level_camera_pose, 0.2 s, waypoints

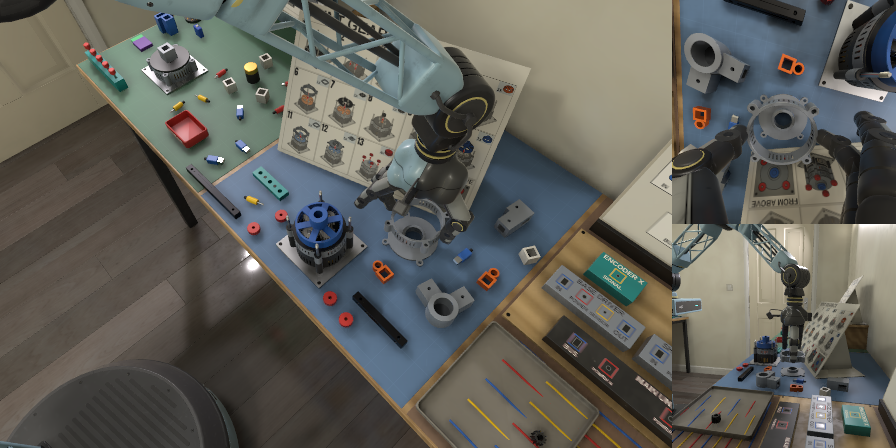R 129 665 415, -1 100 -2, -81 0 59, 89, tips 0 -60 176, 30 99 175, 0 52 178, -30 103 173. Camera 746, -2 86 52, 100 2 0
R532666354499600498419500559089t500500500i500500500m500500500r500500500

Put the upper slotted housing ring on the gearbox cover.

R532672354500600499419501559074t500517499i500501500m500473496
